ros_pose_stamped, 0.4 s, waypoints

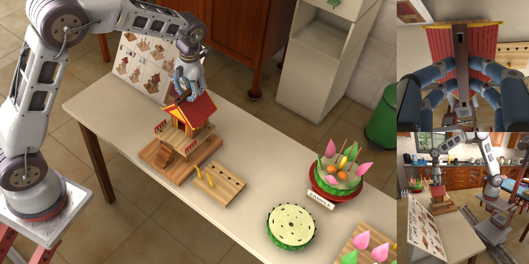R 760 -251 1074, 0 1 -100, -24 -97 -1, 15, tips 18 -16 145, 18 15 145, -18 16 145, -18 -15 145. Base. Camera -48 -718 1997, 56 30 -77, 48 -88 1
pose: {position: {x: 0.7595, y: -0.2508, z: 1.0735}, orientation: {x: -0.993, y: 0.119, z: 0.000, w: 0.005}}
gripper: {position: 0.0149}
thumb: {thumb_x: 0.0185, thumb_y: -0.0160, thumb_z: 0.1448}
index: {index_x: 0.0184, index_y: 0.0149, index_z: 0.1452}
middle: {middle_x: -0.0184, middle_y: 0.0159, middle_z: 0.1452}
ring: {ring_x: -0.0184, ring_y: -0.0147, ring_z: 0.1455}
base: {forward: 0.0000, left: 0.0000, turn_left: 0.000}

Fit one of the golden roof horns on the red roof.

pose: {position: {x: 0.7594, y: -0.2507, z: 1.1076}, orientation: {x: -0.993, y: 0.119, z: 0.000, w: 0.006}}
gripper: {position: 0.0200}
thumb: {thumb_x: 0.0185, thumb_y: -0.0192, thumb_z: 0.1460}
index: {index_x: 0.0184, index_y: 0.0183, index_z: 0.1462}
middle: {middle_x: -0.0184, middle_y: 0.0184, middle_z: 0.1463}
ring: {ring_x: -0.0184, ring_y: -0.0184, ring_z: 0.1466}
base: {forward: 0.0000, left: 0.0002, turn_left: 0.000}
